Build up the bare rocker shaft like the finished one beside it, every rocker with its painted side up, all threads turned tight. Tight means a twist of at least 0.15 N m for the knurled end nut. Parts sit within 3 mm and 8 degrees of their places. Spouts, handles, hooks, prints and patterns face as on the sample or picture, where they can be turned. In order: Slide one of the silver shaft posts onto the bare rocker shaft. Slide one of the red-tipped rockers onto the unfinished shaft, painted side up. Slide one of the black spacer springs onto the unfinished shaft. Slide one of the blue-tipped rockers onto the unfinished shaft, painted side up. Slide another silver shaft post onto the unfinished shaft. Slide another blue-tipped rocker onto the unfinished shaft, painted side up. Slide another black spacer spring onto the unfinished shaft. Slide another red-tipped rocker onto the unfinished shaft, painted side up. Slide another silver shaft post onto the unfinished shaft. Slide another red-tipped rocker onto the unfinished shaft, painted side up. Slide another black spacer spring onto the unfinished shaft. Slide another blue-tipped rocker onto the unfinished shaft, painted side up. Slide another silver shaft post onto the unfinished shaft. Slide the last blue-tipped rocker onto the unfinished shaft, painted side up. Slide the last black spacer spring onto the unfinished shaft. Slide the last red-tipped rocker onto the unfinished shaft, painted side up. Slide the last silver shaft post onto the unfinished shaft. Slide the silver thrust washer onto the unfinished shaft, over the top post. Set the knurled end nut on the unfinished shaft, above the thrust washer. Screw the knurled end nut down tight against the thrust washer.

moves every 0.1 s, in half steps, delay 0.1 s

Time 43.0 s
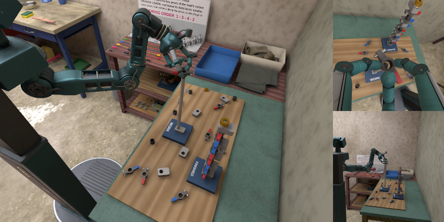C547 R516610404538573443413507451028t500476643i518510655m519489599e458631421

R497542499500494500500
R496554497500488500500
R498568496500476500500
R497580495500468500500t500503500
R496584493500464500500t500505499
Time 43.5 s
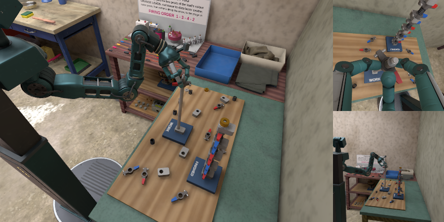C547 R516625403545573449421507439028t500476643i518510655m519489599e455644418

R497586495501462502500t500507498
R499586494501462502500t500509497
R498586492500462500500
R498586492500462500500
R500586491501462502500
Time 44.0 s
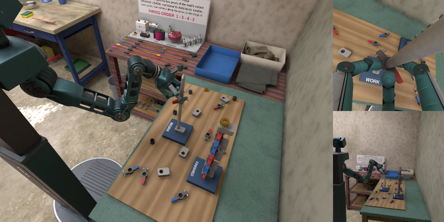C547 R516648403560573468447506416027t500478644i519511655m519489599e446666405

R500584491501462502500
R500586491500464500500
R502588490500462500500
R502586490500462500500
R502586490500462500500
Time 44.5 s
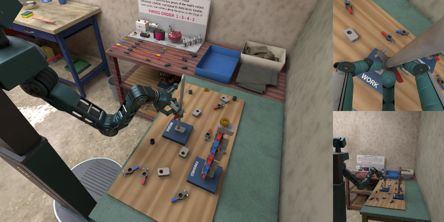C547 R516672402568573491480506402027t500478644i520511655m519489599e433681394

R504586491501464502500
R504580491501468502500
R504570494500472500500
R504552494500482500500
R503532496498492501500
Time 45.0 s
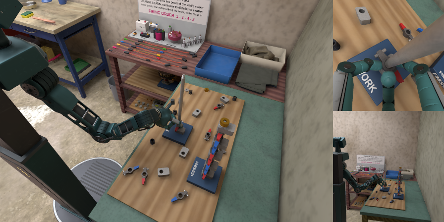C547 R516692401567573512510507401027t500478644i520511655m519489599e425687388

R503514496
hold
R501500497500500500500
hold
hold
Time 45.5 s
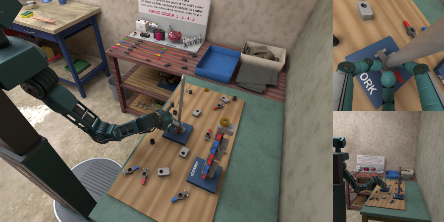C547 R516695401567573513512507401027t500478644i520511655m519489599e424687387

Rt500493502i504503499
Rt500492501
Rt500493500
R502500499t500494499i504502499
Rt500499500i504502499
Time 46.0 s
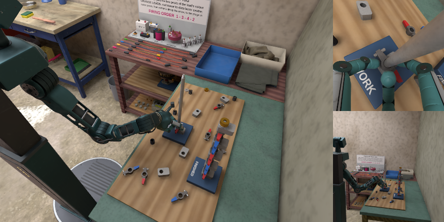C547 R516695401567573513512507401035t500471645i523514654m519489599e424687387

Rt500501500i504502499
Ri504503499
Rt500502500i504502499
hold
Ri502501500
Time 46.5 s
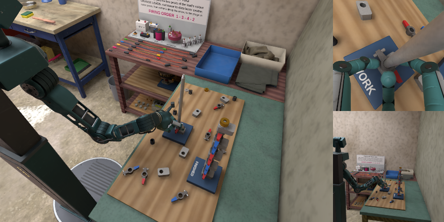C547 R516695401567573513512507401039t500471644i529517652m519489599e424687387

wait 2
R495506494507498505500
R489510488514494511500
R484506486516492514500
R478502488517492516500
R478500493513494512500
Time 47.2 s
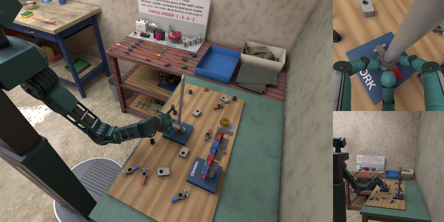C547 R514696399561576521514516402039t500472645i530517653m519489599e425686384

R483498497508496507500
hold
hold
hold
R506490495t500498502
